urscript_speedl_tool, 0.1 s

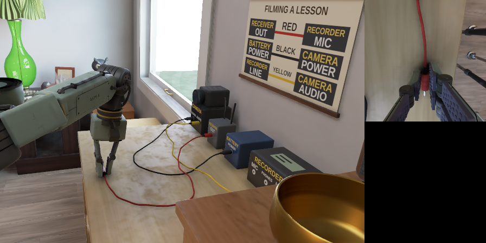R -191 419 739, -12 99 -4, -91 -12 -39, 12. Base. Camera 1241, 2 35 94, 100 -5 0

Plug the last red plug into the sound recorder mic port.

speedl(in_tool([0.009, -0.018, -0.042, 0.00, -0.02, 0.13]), a=5)
rq_move(255)
set_base([0.000, 0.000, 0.00])
